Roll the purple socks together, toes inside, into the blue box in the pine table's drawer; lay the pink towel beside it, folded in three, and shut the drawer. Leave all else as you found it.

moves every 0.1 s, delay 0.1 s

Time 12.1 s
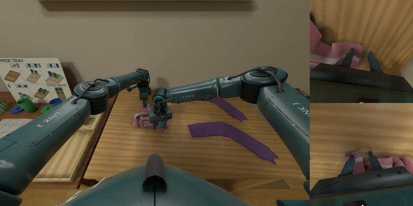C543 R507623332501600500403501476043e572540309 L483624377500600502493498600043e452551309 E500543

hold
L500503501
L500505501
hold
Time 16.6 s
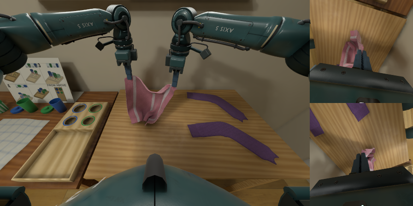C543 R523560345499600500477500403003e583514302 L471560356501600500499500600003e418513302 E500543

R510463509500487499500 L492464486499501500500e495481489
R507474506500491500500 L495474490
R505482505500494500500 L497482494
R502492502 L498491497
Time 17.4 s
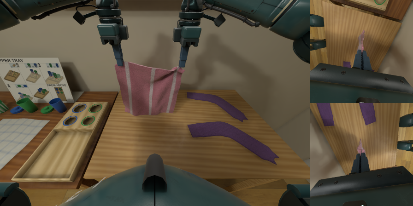C543 R528543349500600500499500400003e580509300 L467543349501600500500500600003e415505297 E500543

hold
hold
hold
hold
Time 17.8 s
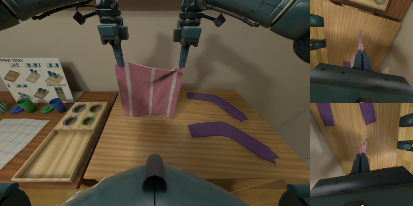C543 R528543349500600500499500400003e580509300 L467543349501600500500500600003e415505297 E500543

hold
hold
hold
hold
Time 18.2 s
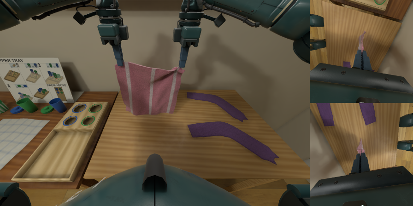C543 R528543349500600500499500400003e580509300 L467543349501600500500500600003e415505297 E500543

hold
hold
hold
hold
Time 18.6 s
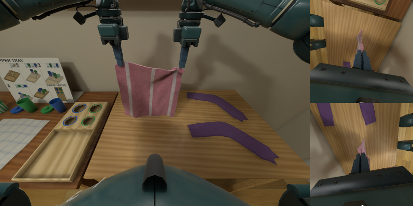C543 R528543349500600500499500400003e580509300 L467543349501600500500500600003e415505297 E500543

hold
hold
hold
hold
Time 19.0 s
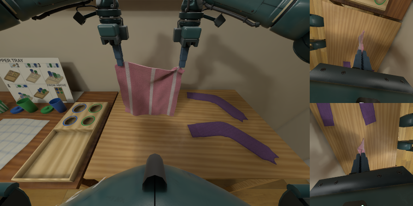C543 R528543349500600500499500400003e580509300 L467543349501600500500500600003e415505297 E500543

hold
hold
hold
hold
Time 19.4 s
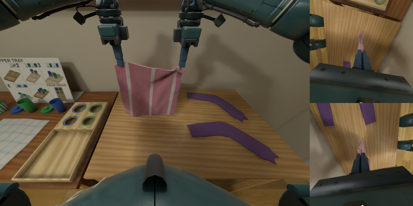C543 R528543349500600500499500400003e580509300 L467543349501600500500500600003e415505297 E500543

hold
hold
hold
hold
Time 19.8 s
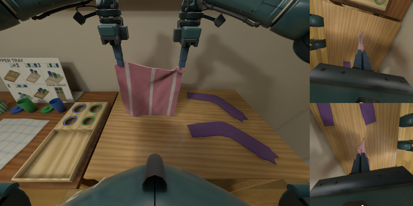C543 R528543349500600500499500400003e580509300 L467543349501600500500500600003e415505297 E500543

hold
hold
hold
hold
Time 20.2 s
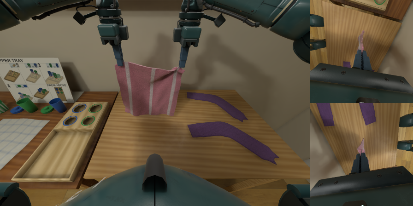C543 R528543349500600500499500400003e580509300 L467543349501600500500500600003e415505297 E500543

hold
hold
hold
hold
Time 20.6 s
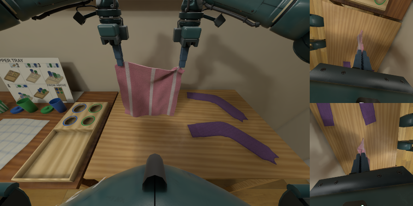C543 R528543349500600500499500400003e580509300 L467543349501600500500500600003e415505297 E500543

hold
hold
hold
hold
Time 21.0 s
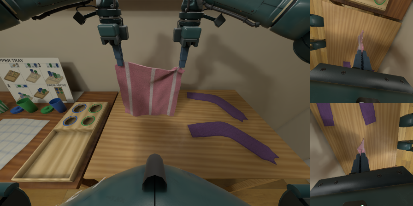C543 R528543349500600500499500400003e580509300 L467543349501600500500500600003e415505297 E500543

hold
hold
R500503498 L500504498
R501507496 L501508496
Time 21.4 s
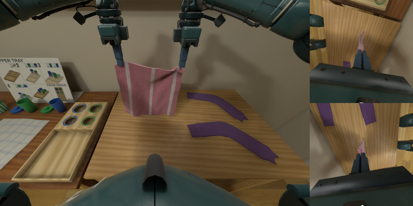C543 R527543348500600500499500400003e581509300 L467543349501600500500500600003e415505297 E500543

R502512493 L502515493
R503516489 L502520489
R503518483 L502522483
R502518477 L502520477
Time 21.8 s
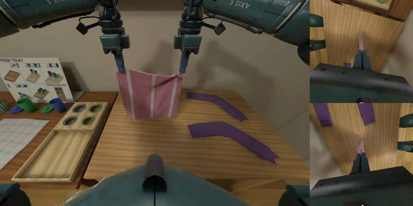C543 R528549345500600500499500400003e584510300 L468550345500600500500500600003e412507297 E500543

R501514471 L501517472
R501512466 L500514467
R500511464e518500490 L500512465
R500512464e516498490 L500512464
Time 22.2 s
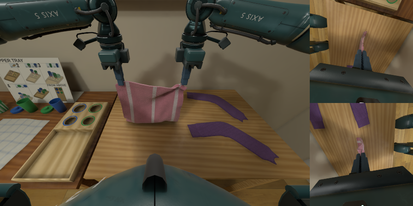C543 R529555333500600500499500400003e592513297 L468557333501600500500500600003e405509294 E500543

R500515466e515502492 L500516466
R500520468 L500521468
R500526470 L500527470
R501530472 L500530472e493507497
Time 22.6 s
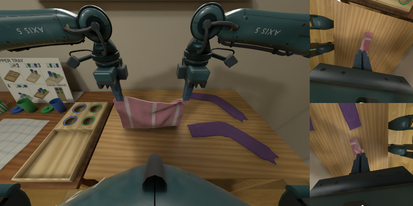C543 R528562319500600500499500400003e598514294 L468564319501600500500500600003e399511291 E500543

R500533472 L500533473
R500533473 L500533474
R500534473 L499534473
R500533474 L499533474
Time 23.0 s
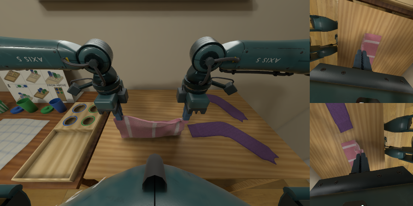C543 R529577306500600500499500400003e602520293 L468579306501600500500500600003e395516290 E500543

R500533473 L500534474
R500532473e501511502 L500533475500500501500e501508505
R500530476e501509503 L500530476
R500526479500499501500 L500526479
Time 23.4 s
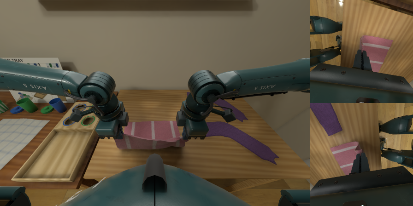C543 R528589296500600500499500400003e602524294 L468592297500600500500500600003e394519291 E500543

R500519484 L500520484
R500513489 L500513490
R500506495 L500506495
hold
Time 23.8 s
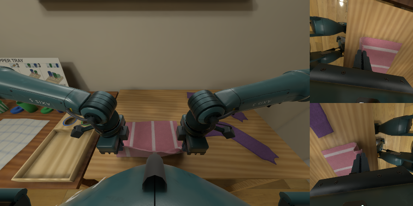C543 R528597290500600500500500400003e602528295 L468599291500600500500500600003e396523293 E500543

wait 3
R500500500
R500501502498500500500 L501501501499500500500
R501503505495499500500 L501503503496499499500
R502507511491498499500 L502506506491498499500
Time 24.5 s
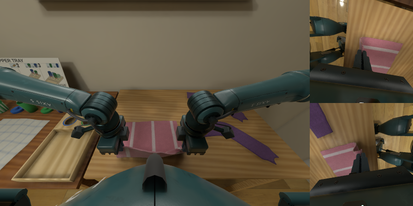C543 R528597291500600499500499400003e602528295 L468599291500600499500501600003e396523293 E500543

R502510518487497499500 L502509509486497499500
R502513522483496499500 L503513512483497499500
R502516524482496500500 L503515514482497499500
R501519522483497500500 L502517514482497500500
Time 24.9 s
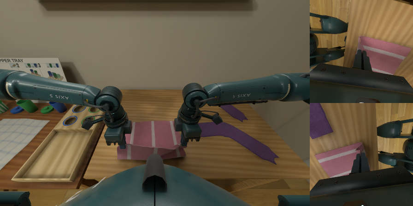C543 R529602298501598478504478403003e601533296 L469604295502598478496522598003e396528295 E500543

R500521519485498499500 L501519513484498500500
R499523516486499499500 L499520513486499499500
R499524515487500499500 L499520513487500499500
R499523515488500499500 L499520513488500499500
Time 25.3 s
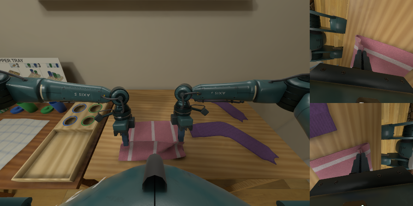C543 R529611306502590457506457410003e595541301 L469612300503590457494543590003e400536298 E500543

R499521514489500499500 L499519512489500499500
R499516511491500499500 L499515510491500499500
R499512507494500499500 L500510507494500500500
R500507504497500500510 L500505503496500500510
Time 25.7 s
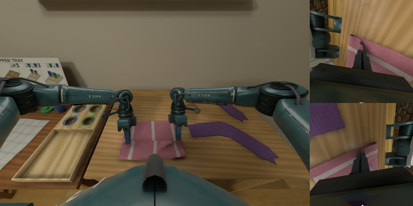C543 R529618311504583444505444418003e587548304 L469619305504583444495556582003e405544301 E500543

R500502501499500500508 L500501500498500500508
R500498498500500500517 L500499498500500500519
R500497496 L501497497
R501497496500500500523 L500497496500500500524
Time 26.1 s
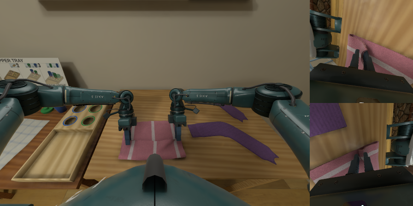C543 R529619311504581442505442419019e586550304 L469619305504581442495558581019e407545302 E500543

R501497496 L500497496
R500497497500500500510 L500498496500500500510
R500498497 L500498497
R500497500501500500500 L500496501502500500500
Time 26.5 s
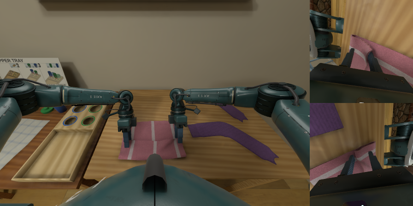C543 R529618310504582442505442419042e587549304 L469618303504581442495558581042e406544301 E500543

R500494505504500500500 L500493505504500500500e499490500
R499489513509500501500 L499489513509500501500
R498485521515500501500 L498485521514500501500
R498484532520500501500e504478500 L495484533520500501500
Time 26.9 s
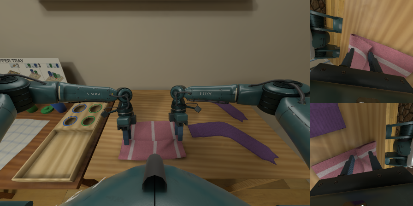C543 R529615313503586450506449414042e588547304 L469615307503586450494551586042e405541301 E500543

R498488542523500502500e504479500 L493487544524500502500e495479496
R498493549524500502500 L491493551525500502500e497483497
R498497550524500502500 L491497554524500502500e500486499
R498500543521500502500 L491501547520500501500e499494499
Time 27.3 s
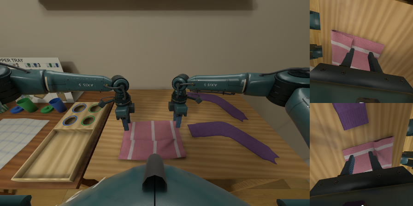C543 R528610331501598480506480402042e589538304 L466610325501598481494519598042e403533300 E500543

R499501531516500501500 L493500534515500501500
R500501519510500501500 L496500520510500501500
R499500508 L498500508
R500500502501500500500
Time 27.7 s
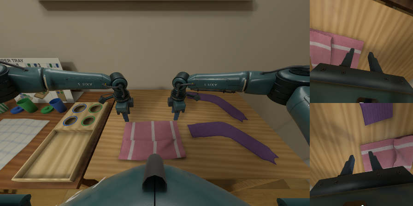C543 R528611342500600500507500400042e589537304 L464611338500600500494500600042e403531300 E500543

hold
hold
hold
R500505499 L500506500
R501510499 L500513500
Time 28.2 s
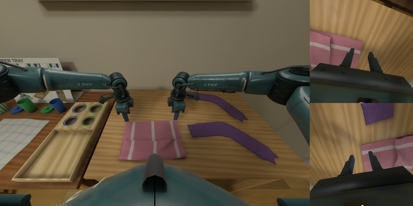C543 R528611342500600500507500400042e589537304 L463611338500600500494500600042e403531300 E500543

R501518498500501500500 L500522501500501500500
R501522497 L500526501
R500523497500501500500 L499526501
R500519499 L500521500
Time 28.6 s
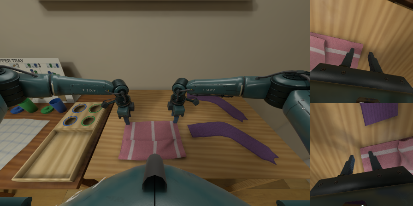C543 R528619341500600500505500400042e589541304 L463621338500600500495500600042e404537301 E500543

R500513499 L500514500
R500508500 L500508500
hold
R500502500
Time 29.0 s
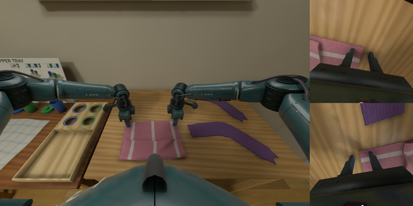C543 R528623341500600500505500400042e588543304 L463624338500600500495500600043e405539302 E500543

hold
hold
R500502500500500500484 L500503500500500500485
hold
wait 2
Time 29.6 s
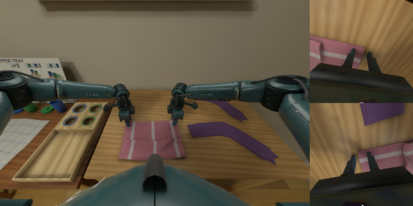C543 R528623341500600500505500400028e588543304 L463624338500600499495501600031e405539302 E500543

R500502501500500500490 L500503501501500500482
R500502501500500500490
R500502501500500500491
L499504499500500500496
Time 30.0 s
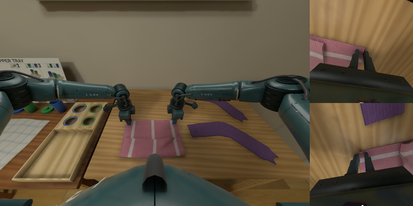C543 R528623341500600500505500400018e588543304 L464624339501600500495500600013e405539302 E500543

R500502500500500500497
hold
L499504498499500501495
L499504498499500501495
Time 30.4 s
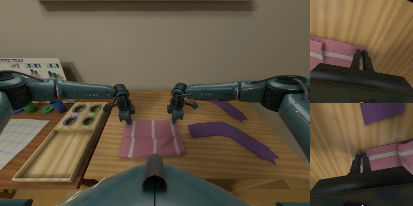C543 R528623341500600500505500400008e588543304 L464624339501600501495499600008e405539301 E500543

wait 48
R501501500
R501499499 L498502497
R501496497 L499497495
R501490494500500500495 L499490491
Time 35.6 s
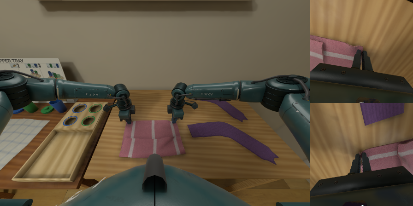C543 R528623341500600500505500400008e588543304 L464624339500600501495499600006e405538301 E500543

R501484490 L499484489
R501480486501500500500 L500479486501500500500
R501479482502500500500 L501476482502500500500
R502481478503500500500 L501478478503500500500e491482492
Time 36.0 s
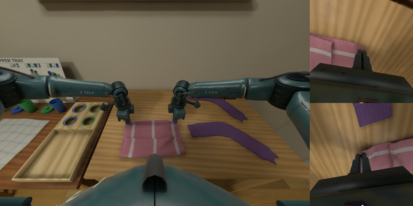C543 R529617337500600501506501400007e591540302 L464618334500600501495499600004e402535299 E500543

R501483475504500500500 L501481475504500501500e489485491
R502485471505501500500 L501484472505500501500e490488491
R502486470506500500500 L502486471506500500500e490490491
R502487471506500500500 L502488473506500500500
